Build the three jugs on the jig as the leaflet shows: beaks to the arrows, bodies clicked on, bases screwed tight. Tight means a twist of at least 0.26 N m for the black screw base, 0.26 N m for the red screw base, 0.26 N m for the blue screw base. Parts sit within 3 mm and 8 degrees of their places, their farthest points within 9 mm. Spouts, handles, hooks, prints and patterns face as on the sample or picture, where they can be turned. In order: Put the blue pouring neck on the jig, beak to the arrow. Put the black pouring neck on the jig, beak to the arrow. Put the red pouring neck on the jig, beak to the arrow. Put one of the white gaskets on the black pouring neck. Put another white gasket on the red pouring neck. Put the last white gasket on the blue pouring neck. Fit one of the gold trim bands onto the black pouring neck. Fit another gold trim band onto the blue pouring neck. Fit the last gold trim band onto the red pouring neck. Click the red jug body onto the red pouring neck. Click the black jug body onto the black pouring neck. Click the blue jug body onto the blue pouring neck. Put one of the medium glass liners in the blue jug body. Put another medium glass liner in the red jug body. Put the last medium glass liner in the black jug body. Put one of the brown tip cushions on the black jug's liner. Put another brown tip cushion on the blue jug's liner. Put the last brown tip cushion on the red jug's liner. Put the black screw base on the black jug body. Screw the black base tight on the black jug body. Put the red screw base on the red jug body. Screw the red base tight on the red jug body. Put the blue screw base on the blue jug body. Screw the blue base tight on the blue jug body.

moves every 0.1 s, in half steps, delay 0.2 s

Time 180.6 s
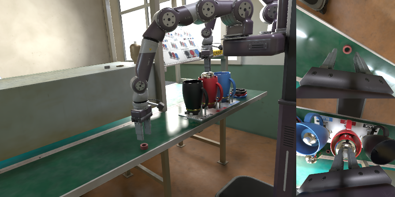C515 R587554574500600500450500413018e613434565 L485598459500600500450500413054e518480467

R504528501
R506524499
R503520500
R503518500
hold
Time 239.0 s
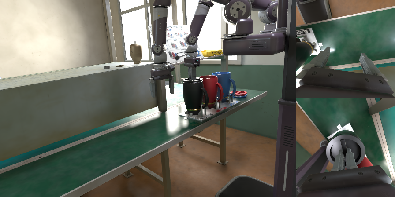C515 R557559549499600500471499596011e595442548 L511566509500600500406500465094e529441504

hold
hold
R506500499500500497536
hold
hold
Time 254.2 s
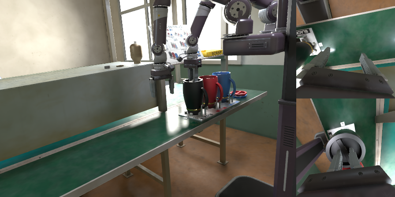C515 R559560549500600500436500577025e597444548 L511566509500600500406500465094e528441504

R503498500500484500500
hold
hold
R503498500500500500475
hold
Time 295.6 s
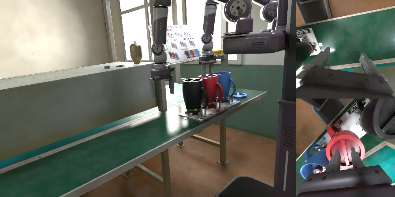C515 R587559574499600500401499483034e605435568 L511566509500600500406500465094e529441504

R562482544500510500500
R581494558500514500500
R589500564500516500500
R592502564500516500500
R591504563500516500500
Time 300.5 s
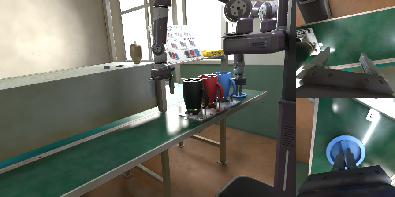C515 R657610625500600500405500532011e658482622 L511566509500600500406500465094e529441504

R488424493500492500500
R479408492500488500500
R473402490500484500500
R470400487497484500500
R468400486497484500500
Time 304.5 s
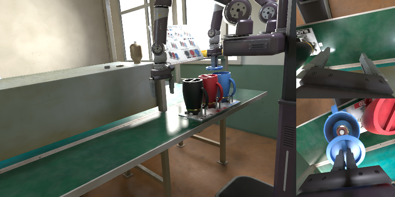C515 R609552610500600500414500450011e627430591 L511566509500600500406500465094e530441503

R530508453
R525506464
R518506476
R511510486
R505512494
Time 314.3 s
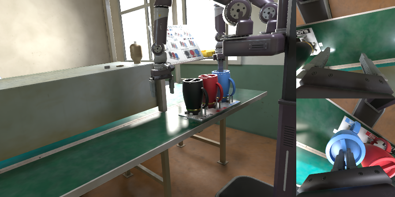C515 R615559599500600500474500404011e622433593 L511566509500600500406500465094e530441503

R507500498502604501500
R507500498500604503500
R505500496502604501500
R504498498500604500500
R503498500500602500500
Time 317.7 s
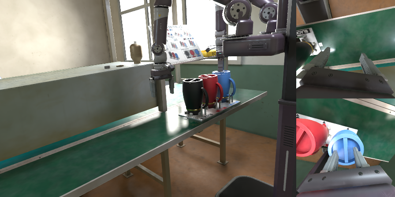C515 R615556598500600501539500592047e623430592 L511566509500600500406500465094e530441503

R504500498500400500500
R504500498500398500500
R503500500500396500500
R503500500500396500500
R503500500500398500500
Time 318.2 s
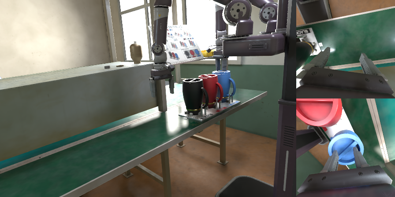C515 R616555598500600500454500589047e623429592 L511566509500600500406500465094e530441503

R503498500499396502500
R504500498499396502500
R504500498500396500500
R504500498500396500500
R503498500500396500500
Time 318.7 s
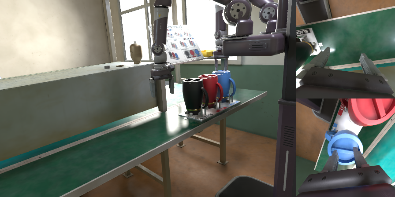C515 R616556598500600500400500502047e623429592 L511566509500600500406500465094e530441503

R503500500500396500500
R503500500500398500500
R503498500500398500500
R503498500499398502500
R503498500499396502500
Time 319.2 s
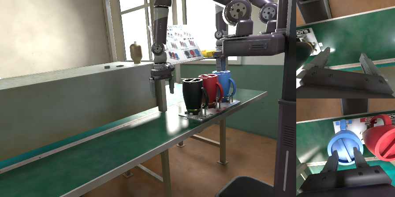C515 R616556598500600500443500418047e623429592 L511566509500600500406500465094e530441503

R503500500500396500500
R503498500500396500500e504500495
R503498500500396500500e502500497
R503498500500396500500e500500500
R501498498500398500500e497500500
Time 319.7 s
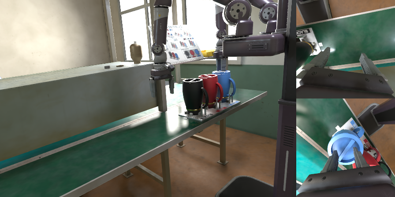C515 R616556598500600500527500404047e623429592 L511566509500600500406500465094e530441503

R501500498500396500500e497500500
R503500500499396502500e500502500
R503500500499396502500e502500501
R503498500500398500500e500500500
R503498500500400500500e501502498
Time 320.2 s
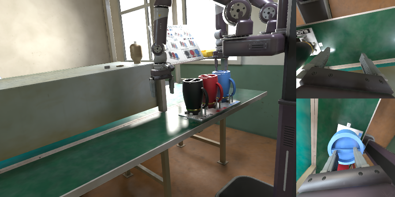C515 R616556598500600500595500469047e623429592 L511566509500600500406500465094e530441503

R503498500500408500500e503502500
R503506500500426500500e499508502
R503520500500454500500
R503524500499474502500
R503514500499488502500e523520480
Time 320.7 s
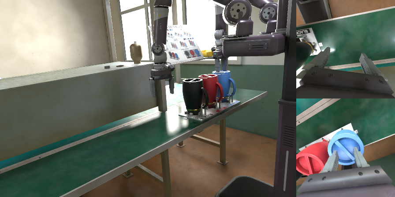C515 R616557598500600500588500548047e622430592 L511566509500600500406500465094e530441503

Re521510478
Re497504500
Re515506484
Re516506482
R503500500500500500460e518506479
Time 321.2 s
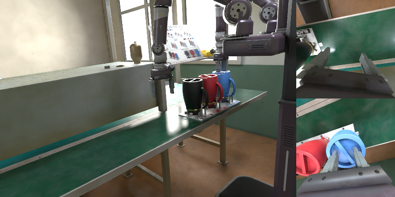C515 R616560598500600500584500555047e623433592 L511566509500600500406500465094e529441504

R503498500500500500460e518504479
R504500498500500500460e518506479
R501500498500500500493e518506479
R501500498500498500494e518506479
R501500498500498500494e518506479
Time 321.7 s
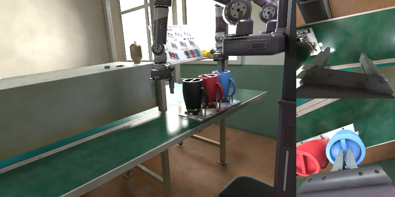C515 R616560598500600500584501555011e623433592 L511566509500600500406500465094e529441504

R500500500500500500494e516504482
Re512504487
Re510504490
Re503502492
Re502502494
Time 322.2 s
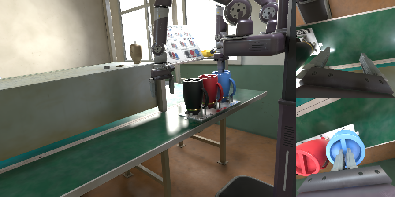C515 R616560598499600500584501555011e625434590 L511566509500600500406500465094e530441504

Re502502494
Re502502494
Re502502494
Re502502494
Re502502494
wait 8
R500500500501524498508
R500500500501554498500
R500500500501580498500
R500500500500596500500
R501500498500604500500
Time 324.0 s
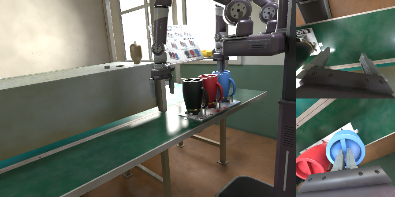C515 R616560598500600500597500522012e622433592 L511566509500600500406500465094e530441504

R501500498500604500500
R501500498500604500500
R501500498500602500500
R501500498500604500500
R501500498500604500500
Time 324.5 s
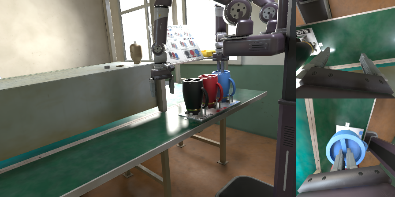C515 R615560599500600500579501439012e622433592 L511566509500600500406500465094e530441503

R503500500498602499500
R503500500499602502500
R503500500499604502500
R503500500500604500500
R503500500500602500500
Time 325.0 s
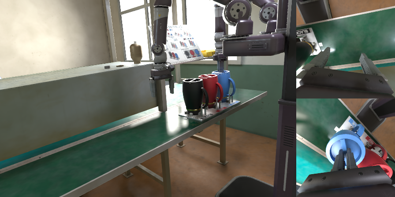C515 R615560599500600501493501400012e622433592 L511566509500600500406500465094e530441503

R503500500499602502500
R503500500499604502500
R504500498499600502500
R504500498500582500500
R504500498500562500500
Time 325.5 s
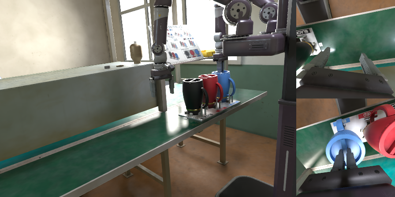C515 R615560599500600500409500458012e622434593 L511566509500600500406500465094e530441504

R504500498499542502500
R502500497499530502500
R502500497499522502500
R502500497499520502500
R502500497499514502500
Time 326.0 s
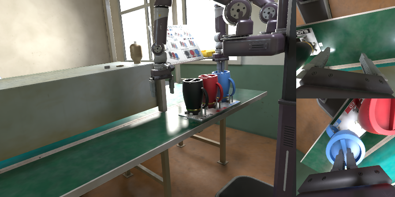C515 R615560599500600501400500493012e622434592 L511566509500600500406500465094e530441504

R502500497500508500508
hold
hold
hold
hold
R502500497499496502500
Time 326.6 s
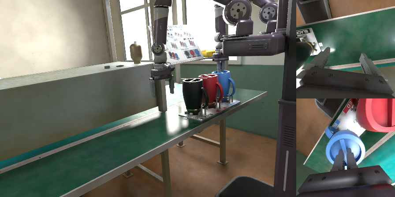C515 R615560599500600501400500499013e622434592 L511566509500600500406500465094e530441503

R502498497499490502500
R504494498500488500500
R504490498500490500500
R506490495499492502508
R509492494500494503500
R508494496
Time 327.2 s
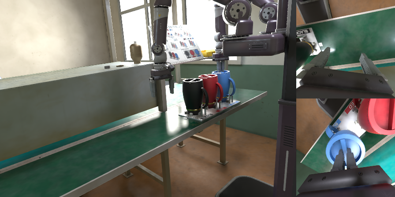C515 R615559599500600500400500491012e622433593 L511566509500600500406500465094e530441503

hold
hold
R504492498
hold
hold
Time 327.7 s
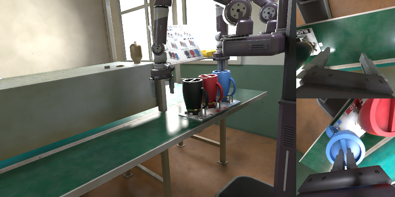C515 R616559599499600500401499489012e624432592 L511566509500600500406500465094e530441503

hold
hold
hold
R503498500
hold
hold
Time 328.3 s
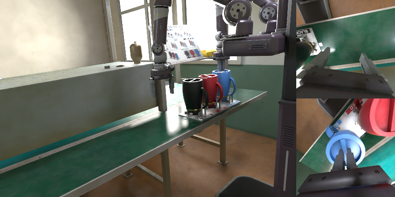C515 R616558599499600500401499489012e624432592 L511566509500600500406500465094e530441503

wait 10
R505496496500502500500
R505498496500504500500
R505500496
R505500496
R504500498
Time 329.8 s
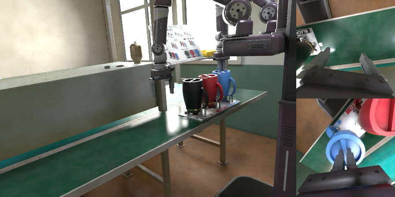C515 R616559599499600500400499490012e624433592 L511566509500600500406500465094e530441503

R503500500
hold
hold
hold
R504500498500500500522
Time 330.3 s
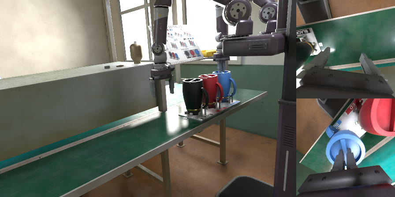C515 R616560599499600500400499490012e624434592 L511566509500600500406500465094e530441503

hold
hold
hold
R503490500
R503474500
R504474498500514500500
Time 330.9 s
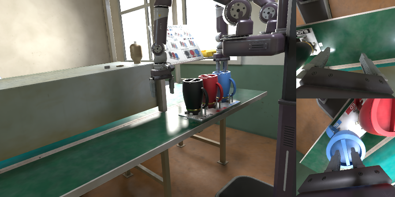C515 R616560599499600500400499490034e624433592 L511566509500600500406500465094e530441504

R504486498500538500500
R504496498500564500500
R503500500500584500500
R501500498500596500500
R501500498499600502500
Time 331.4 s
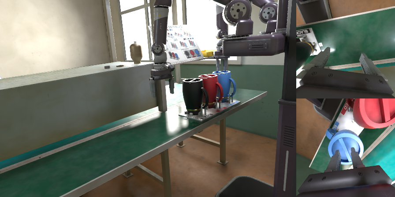C515 R616556599499600500403499525034e624430592 L511566509500600500406500465094e530441503

R503498500499590502500
R503500500498574499500
R503500500498550499500
R503498500500522500500
R504498498
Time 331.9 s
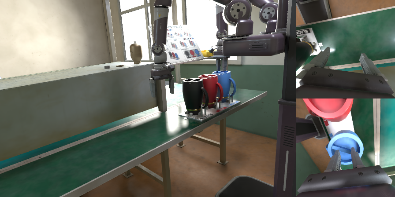C515 R616556599499600500447499585034e623430593 L511566509500600500406500465094e530441503

hold
hold
R503484502504498505500
R508470509507496508516
R528466523508488506500
